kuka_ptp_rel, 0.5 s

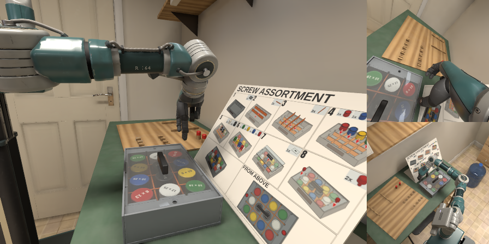R joints 57 72 -52 73 114 -84 -75, 504 -417 1004, -1 0 -100, 32 95 -1, 61, tips 15 5 124, 23 82 126, 6 81 126, -10 41 66, -21 39 60. Torso joints 742. Base. Camera 283 -882 1162, 42 88 -25, 91 -42 3

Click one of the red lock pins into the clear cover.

PTP_REL {A1 8.26, A2 -14.08, A3 -4.47, A4 -4.96, A5 -10.41, A6 6.39, A7 17.07}
GRIP(31.7)
SET_thumb({thumb_x 0.0, thumb_y 12.7, thumb_z -0.2})
SET_index({index_x -0.2, index_y -9.7, index_z -0.2})
SET_middle({middle_x 0.0, middle_y -7.7, middle_z -0.3})
